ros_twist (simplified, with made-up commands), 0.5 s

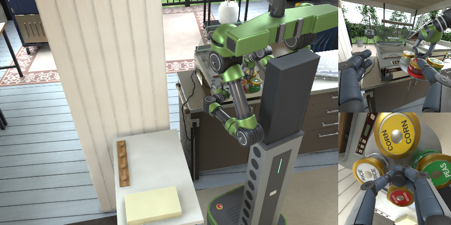R 405 -173 1169, 13 6 -99, -89 -43 -14, 0, tips 0 -2 143, 12 5 144, -12 3 143. L 341 39 1230, 82 -57 0, -57 -82 0, 100, tips 0 59 145, 12 -57 147, -12 -58 147. Base. Camera -1005 990 2336, 71 -31 -63, -43 -90 -5

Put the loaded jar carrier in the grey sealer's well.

right_twist: {linear: {x: 0.001, y: 0.001, z: 0.000}, angular: {x: 0.00, y: 0.00, z: 0.00}}
right_gripper: {position: 0.000}
right_thumb: {thumb_x: 0.000, thumb_y: 0.000, thumb_z: 0.000}
right_index: {index_x: 0.000, index_y: 0.000, index_z: 0.000}
right_middle: {middle_x: 0.000, middle_y: 0.000, middle_z: 0.000}
left_twist: {linear: {x: 0.000, y: 0.001, z: 0.000}, angular: {x: 0.00, y: 0.00, z: 0.00}}
left_gripper: {position: 0.100}
left_thumb: {thumb_x: 0.000, thumb_y: 0.000, thumb_z: 0.000}
left_index: {index_x: 0.000, index_y: 0.000, index_z: 0.000}
left_middle: {middle_x: 0.000, middle_y: 0.000, middle_z: 0.000}
cmd_vel: {linear: {x: -0.002, y: -0.002}, angular: {z: -0.033}}
